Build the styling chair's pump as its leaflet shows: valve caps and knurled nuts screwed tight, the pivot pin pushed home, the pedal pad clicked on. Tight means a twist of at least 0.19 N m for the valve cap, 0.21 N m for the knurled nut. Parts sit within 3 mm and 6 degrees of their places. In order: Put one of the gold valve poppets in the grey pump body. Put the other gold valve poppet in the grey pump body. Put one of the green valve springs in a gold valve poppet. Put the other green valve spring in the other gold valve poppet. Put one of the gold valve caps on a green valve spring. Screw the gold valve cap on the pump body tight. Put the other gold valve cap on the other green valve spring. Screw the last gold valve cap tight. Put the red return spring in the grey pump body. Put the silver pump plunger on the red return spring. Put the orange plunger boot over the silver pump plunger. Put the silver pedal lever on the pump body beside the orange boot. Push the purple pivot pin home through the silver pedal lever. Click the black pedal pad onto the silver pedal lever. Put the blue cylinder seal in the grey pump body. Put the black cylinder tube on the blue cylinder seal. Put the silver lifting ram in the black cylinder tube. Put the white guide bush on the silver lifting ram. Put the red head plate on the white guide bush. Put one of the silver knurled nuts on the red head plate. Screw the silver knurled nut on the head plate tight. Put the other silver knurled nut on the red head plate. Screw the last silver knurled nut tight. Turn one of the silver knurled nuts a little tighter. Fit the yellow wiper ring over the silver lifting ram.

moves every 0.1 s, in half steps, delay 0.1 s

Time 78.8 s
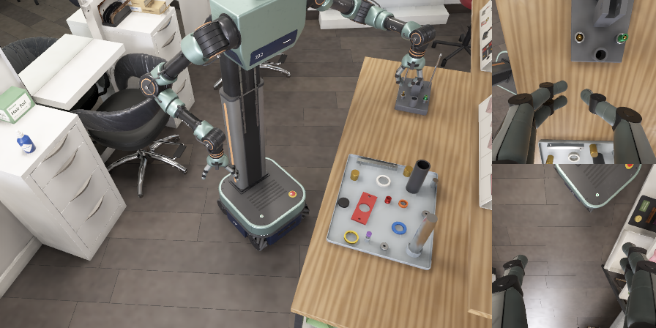C550 R456827509500600500600500497126t500425646i512574647m488574647e400732553 L659773587499600503592502460017t500518645i512483647m488483646e615723649

L444464484499504502500
L468478491
L486490497
hold
L500498500499500502500
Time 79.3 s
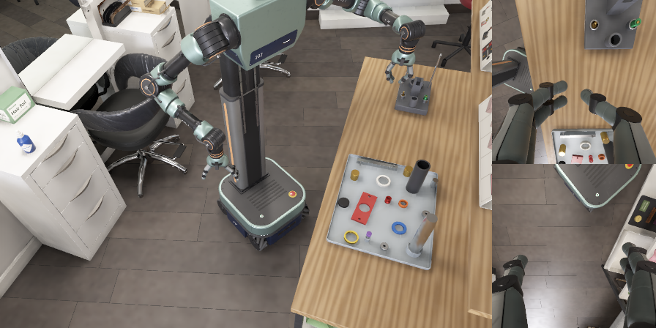C550 R456827509500600500600500497126t500425646i512574647m488574647e400732553 L648767584498600503590503457017t500518645i512483647m488483646e616716654

hold
L500498500
B503499496
B511495487
B522489474
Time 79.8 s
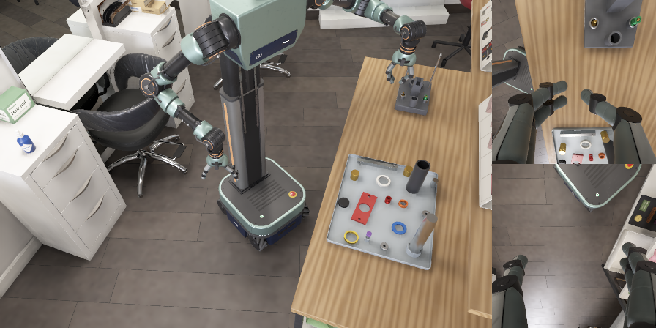C550 R455827509500600500600500496126t500425646i512574647m488574647e400732553 L648767582498600502590503457017t500518645i512483647m488483646e617717653

B533483460
B542478449
B549475440
B554472434
B558469428
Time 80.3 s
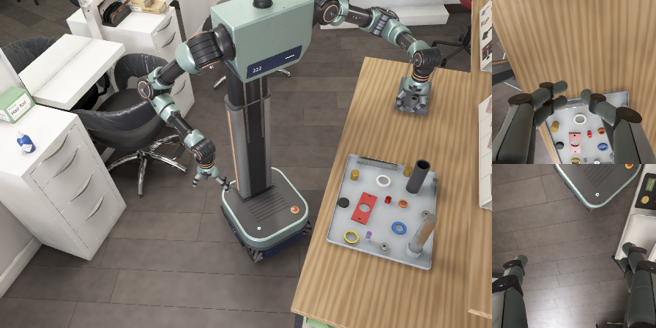C550 R445827494500600500598500478126t500425646i512574647m488574647e398732548 L648767532498600502581503442017t500518645i512483647m488483646e628717614

B557468428
B556469430
B554471433
B547475441
B541479449
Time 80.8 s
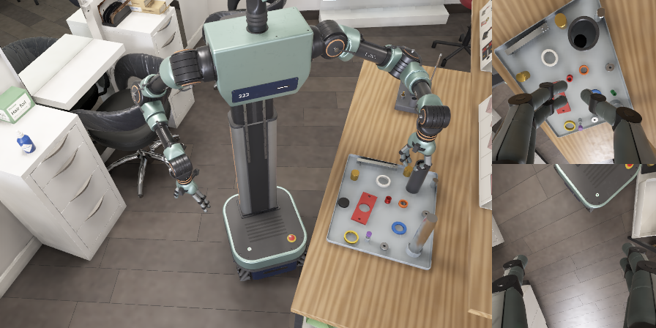C550 R425827477500600500589500454126t500425646i512574647m488574647e394732541 L631767461499600503563503423017t500518645i512483647m488483646e633717545

B533483459
B522489472
B511494485
hold
hold
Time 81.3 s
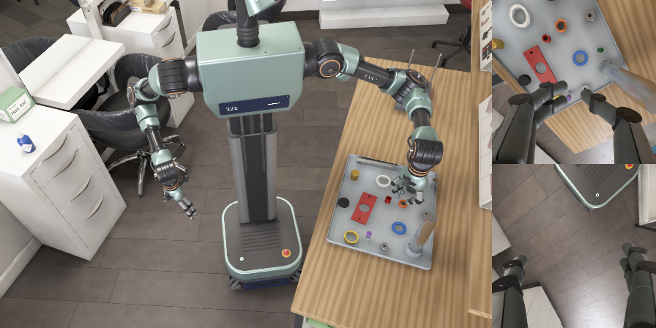C550 R414827472500600500583500444126t500425646i512574647m488574647e390732539 L617767433500600504554503416017t500518645i512483647m488483646e628716511

hold
hold
hold
hold
hold
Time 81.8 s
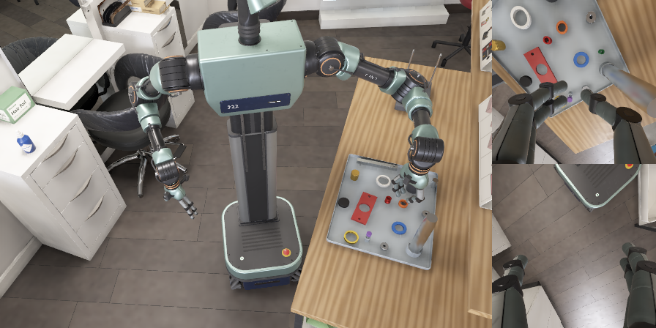C550 R415827472500600500583500445126t500425646i512574647m488574647e391732539 L618767434499600503554503416017t500518645i512483647m488483646e628717511

hold
L502500504
L510514503500502500500
L518530501500504500500
L530550501498506499500
